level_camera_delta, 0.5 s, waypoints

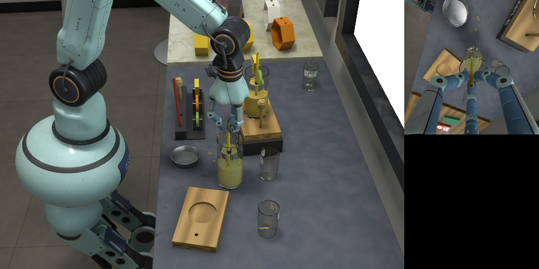R 38 795 1012, -2 100 0, 100 2 2, 11, tips 0 -13 147, 12 6 145, -12 7 147. Base. Camera 997, -2 63 78, 100 4 0

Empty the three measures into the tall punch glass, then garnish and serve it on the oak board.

R500491500500500500507t500495500i504503501m496502500 B500500500
